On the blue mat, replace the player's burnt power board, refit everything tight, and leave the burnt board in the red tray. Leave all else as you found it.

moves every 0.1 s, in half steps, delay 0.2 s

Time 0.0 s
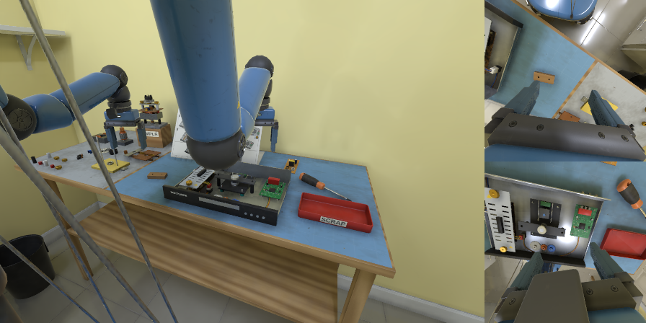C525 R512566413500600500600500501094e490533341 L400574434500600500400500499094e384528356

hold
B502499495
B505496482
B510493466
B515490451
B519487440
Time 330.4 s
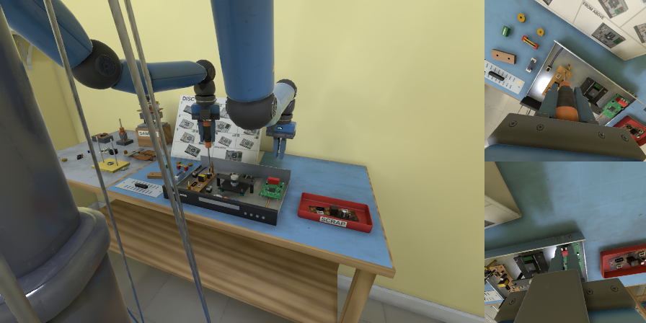C525 R535583436500600500593500464011e505521361 L469570443500600500597500526029e422504378

L500498500500390500500
L500498500500390500500
L500498500500390500500
L500500500500390500500
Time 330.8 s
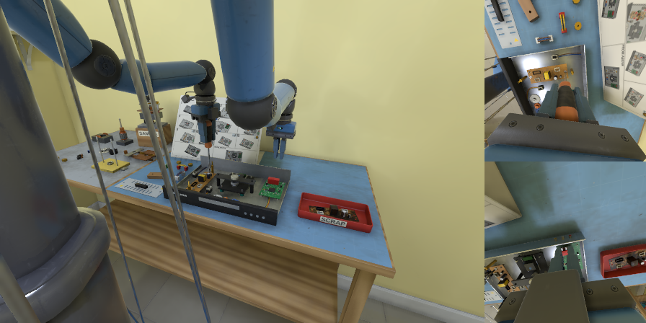C525 R535583436500600500593500464011e505521361 L469570443500600500556500583029e422504378

L500500500500390500500
L498498500500390500500
L498498500500392500500
L498500500500390500500
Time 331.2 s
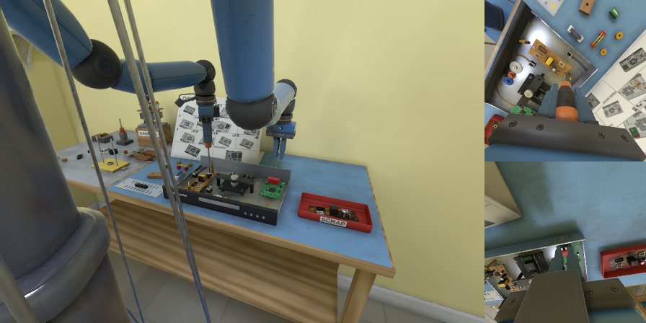C525 R535583436500600500593500464011e505521361 L469570443500600500466500594029e422504378

L500500500500390500500
L500498498500390500500
L500498498500390500500
L500500500500390500500
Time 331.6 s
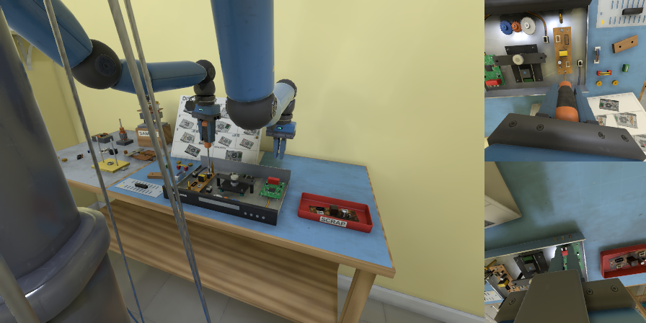C525 R535583436500600500593500464011e505521361 L469570443500600500412500547029e422504378

L500500500500390498500
L500498500500390498500
L498498498500392500500
L500498498500390500500
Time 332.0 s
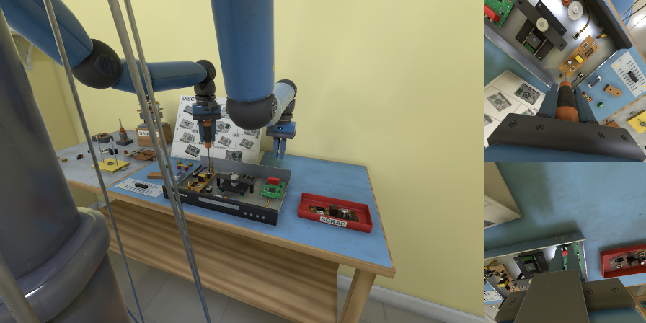C525 R535583436500600500593500464011e505521361 L469570443500600500410500457029e422504378

L500500498500390500500
L500500500500398500500
L500506500500436500500
L500514500500486500500
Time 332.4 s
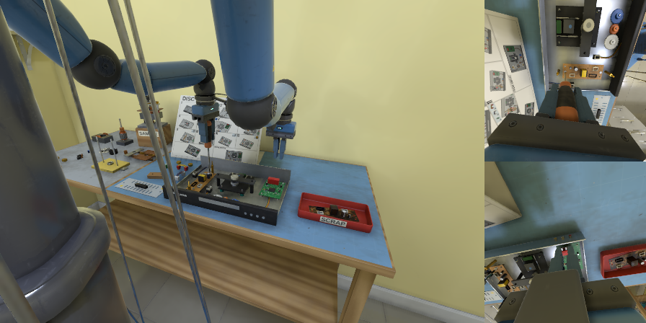C525 R535583436500600500593500464011e505521361 L469570443500600500461500408029e422504378

L500510500500542500500
L498508498500588500500
L498508500500608500500
L498508500500612500500
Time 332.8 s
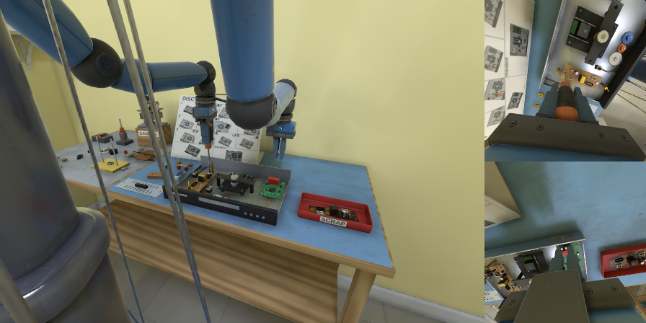C525 R535583436500600500593500464011e505521361 L469571443500600500466500406029e423504379

L498508500500612500500
L498508500500612500500
L498508500500612500500
L498508500502612500500
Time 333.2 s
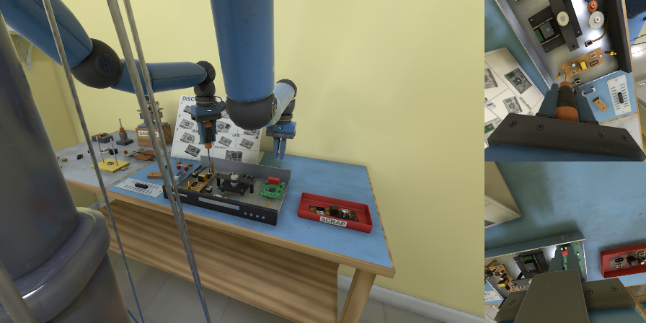C525 R535583436500600500593500464011e505521361 L469571443500600500408500462029e422504379

L500508500502612500500
L500508500502612500500
L500508500500612500500
L500508500500612500500
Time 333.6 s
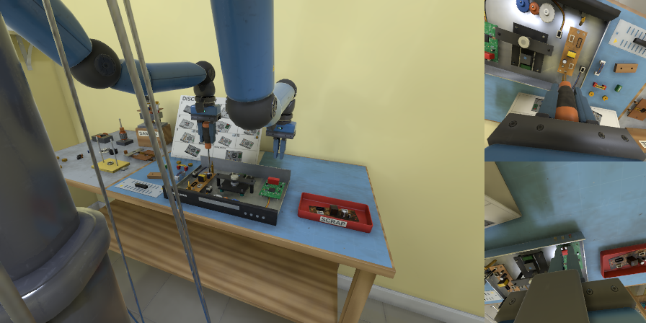C525 R535583436500600500593500464011e505521361 L469571443500600500405500533029e422504379

L498508500500612500500
L498508500502612500500
L498508500502612500500
L500508500502612500500
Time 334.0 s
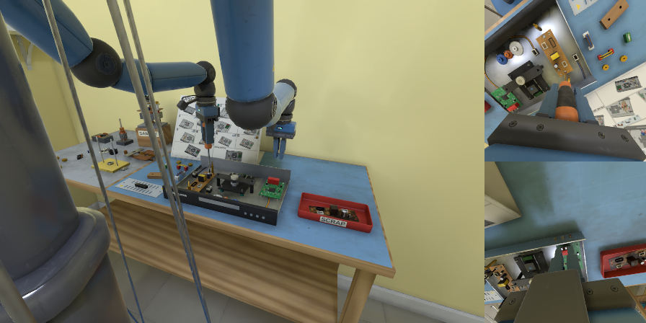C525 R535583436500600500593500464011e505521361 L469571443500600500460500592029e423504379

L500508500500612500500
L500508500500612500500
L498508500500612498500
L498508500500614498500
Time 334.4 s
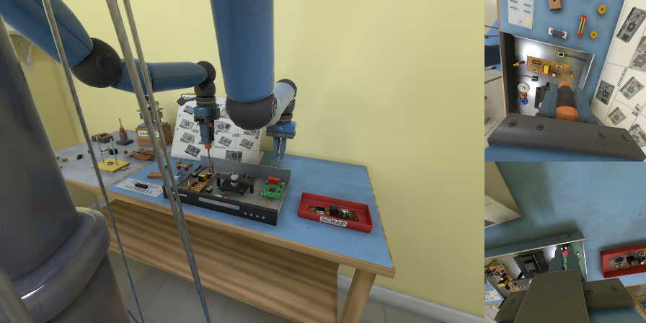C525 R535583436500600500593500464011e505521361 L469571443500600500541500591029e423503379

L500508498500612498500
L500508498502612500500
L500508498500612500500
L498508500500604498500
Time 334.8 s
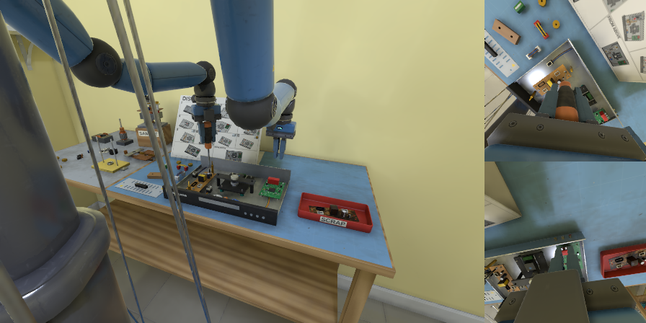C525 R535583436500600500593500464011e505521361 L469571443500600500598500521029e423503379

L498508500500566498500
L498508500500526498500
hold
L500508498500502500500
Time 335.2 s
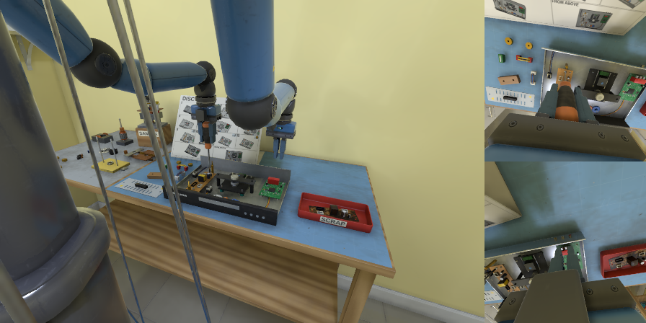C525 R535583436500600500593500464011e505521361 L469571443500600500593500464029e423504379

hold
hold
L498500500
L498494500500494498500
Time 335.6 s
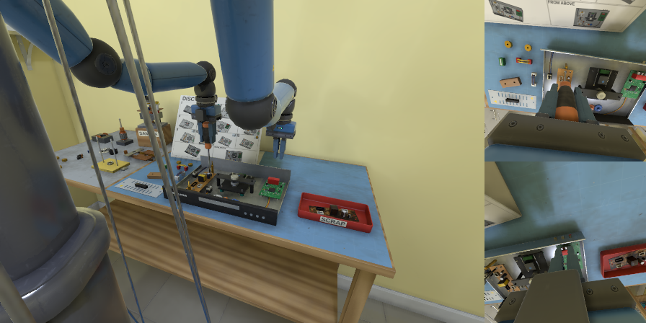C525 R535583436500600500593500464011e505521361 L469571443500600500592500462029e423504379

L500492500500454500500
L500494498500412500500
L500496498500396500500
L500498500500392500500
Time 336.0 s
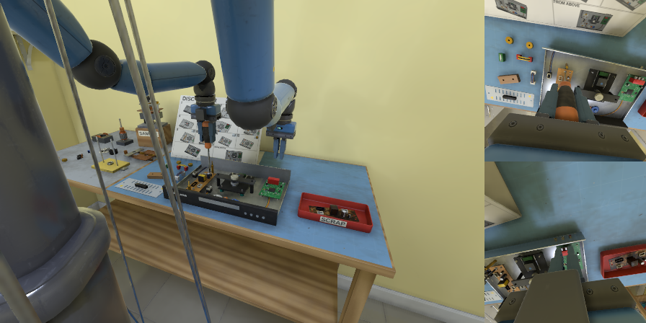C525 R535583436500600500593500464011e505521361 L469570443500600500597500476029e422504378

L500500500500390500500
L500500500500390500500
L500500500500390500500
L500498500500390500500
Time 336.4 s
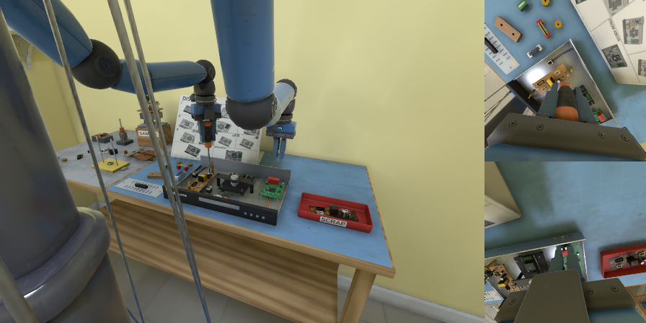C525 R535583436500600500593500464011e505521361 L469570443500600500584500554029e422504378

L500498500500390500500
L500498500500390500500
L500498500500390500500
L500500500500390500500
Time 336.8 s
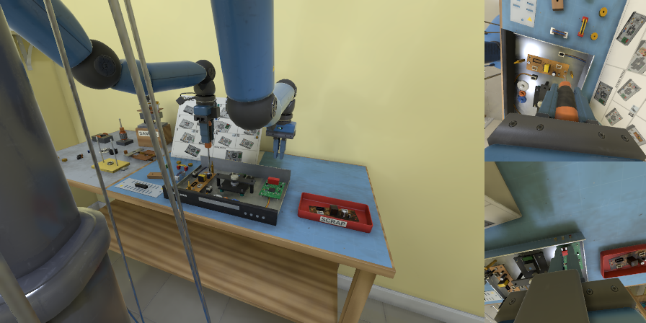C525 R535583436500600500593500464011e505521361 L469570443500600500507500600029e422504378

L500500500500390500500
L498498500500390500500
L498498500500390500500
L498500500500390500500
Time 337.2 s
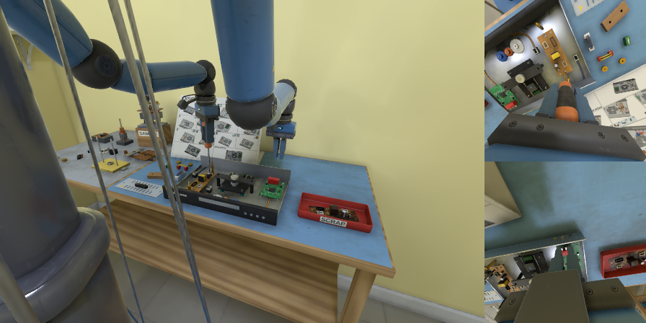C525 R535583436500600500593500464011e505521361 L469570443500600500431500572029e422504378

L500500498500390500500
L500498498500390498500
L500498500500390500500
L500500500500390500500
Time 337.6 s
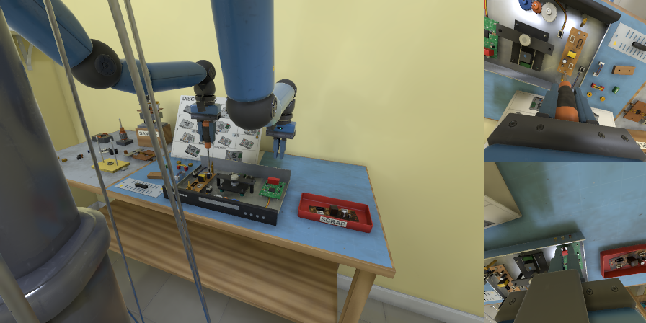C525 R535583436500600500593500464011e505521361 L469570443500600500400500497029e422504378

L500498500500390500500
L500498498500392500500
L500498498500392500500
L500500498500398500500
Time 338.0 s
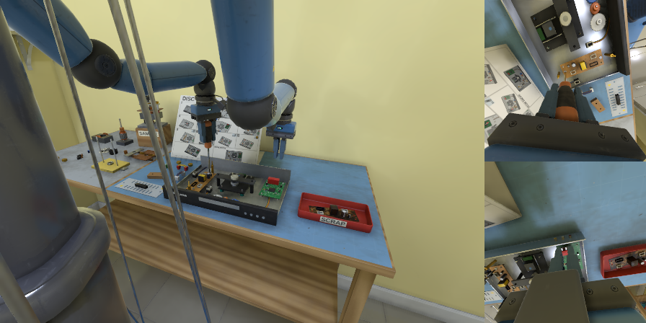C525 R535583436500600500593500464011e505521361 L469570443500600500435500424029e422504378

L500508500500436500500
L500514500502484500500
L498510500500542500500
L498508500500588500500
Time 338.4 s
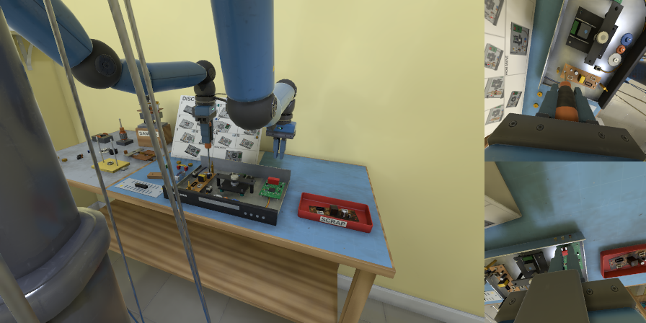C525 R535583436500600500593500464011e505521361 L469571443500600500487500401029e423504379

L498508500500608500500
L498508500500612500500
L498508500500612500500
L498508500500612500500
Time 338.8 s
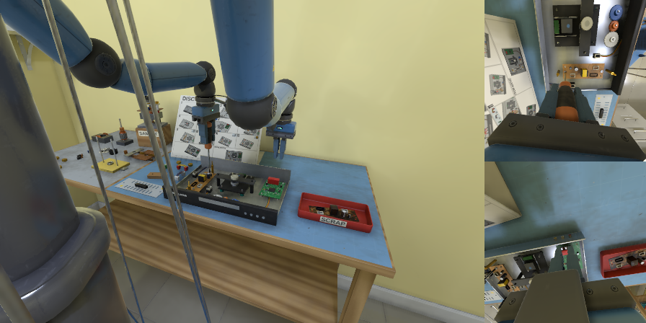C525 R535583436500600500593500464011e505521361 L469571443500600500439500421029e423504379

L498508500502612500500
L498508500502612500500
L500508500502612500500
L500508500500612500500
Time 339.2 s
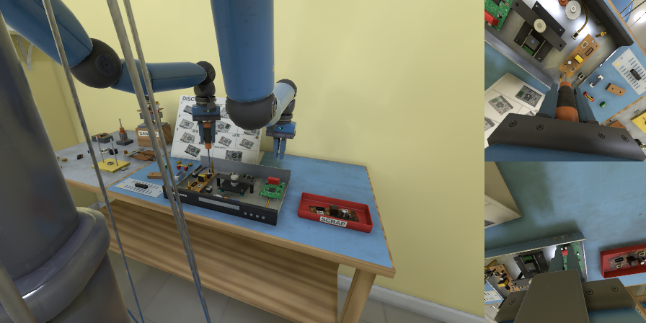C525 R535583436500600500593500464011e505521361 L469571443500600500400500491029e422504379

L500508500500612500500
L500508500500614500500
L500508500502614500500
L498508500502612500500
